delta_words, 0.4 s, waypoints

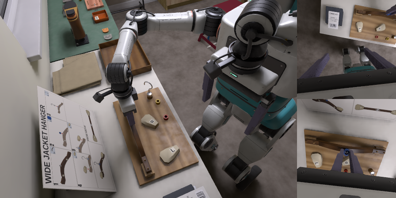R -136 691 466, 0 100 0, -34 0 94, 21. L 165 460 319, 0 100 0, -61 0 79, 128. Base. Camera 820, -7 77 63, 100 9 0

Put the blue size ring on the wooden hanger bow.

R down 4 close 21 L right 0 B500500500
